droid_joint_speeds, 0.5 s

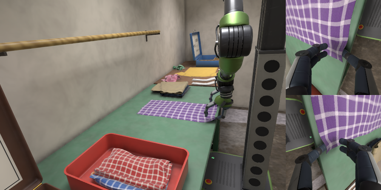R joints -89 -24 98 7 -74 87, 146 -21 31, 54 0 -84, 84 0 54, 31, tips 0 -25 146, 12 23 147, -12 23 147. L joints -83 -47 107 8 -61 79, 146 196 30, 54 0 -84, -84 -1 -54, 30, tips 0 24 145, 12 -23 147, -12 -23 147. Torso joints 782. Base. Camera 41 1173 521, 45 -83 -33, -89 -45 -10

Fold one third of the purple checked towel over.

[-0.03, 0.00, 0.01, 0.03, -0.01, 0.02, 0.78, 0.000, 0.003, 0.000, 0.000, 0.000, 0.000, 0.000, -0.002, -0.001, -0.30, 0.00, 0.01, 0.03, 0.03, 0.29, 0.78, 0.000, 0.000, 0.000, 0.000, 0.003, -0.001, 0.000, 0.002, -0.001, 0.000, 0.000, 0.000, 0.000]
